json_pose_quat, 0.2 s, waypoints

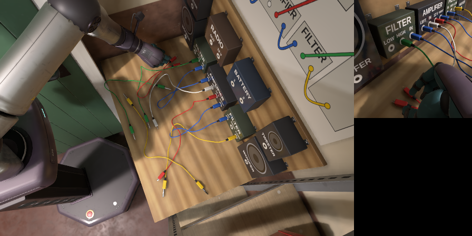R 600 278 67, 60 24 -77, 37 -93 0, 10, tips 15 29 124, 15 65 125, 7 43 74, -10 41 66, -22 39 59. Base. Camera 404 -233 892, 15 27 -95, 92 -38 4
{"arm": {"position": [0.600, 0.278, 0.067], "rotation": [0.065, -0.923, -0.177, -0.335], "gripper": 0.010, "thumb": [0.015, 0.029, 0.124], "index": [0.015, 0.065, 0.125], "middle": [0.007, 0.043, 0.074], "ring": [-0.010, 0.041, 0.066], "little": [-0.022, 0.039, 0.059]}, "base": [0.000, 0.000, 0.000]}

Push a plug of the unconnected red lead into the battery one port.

{"arm": {"position": [0.627, 0.280, 0.026], "rotation": [0.065, -0.923, -0.178, -0.336], "gripper": 0.011, "middle": [0.006, 0.043, 0.073], "ring": [-0.010, 0.040, 0.065], "little": [-0.021, 0.040, 0.058]}, "base": [0.000, 0.000, 0.001]}
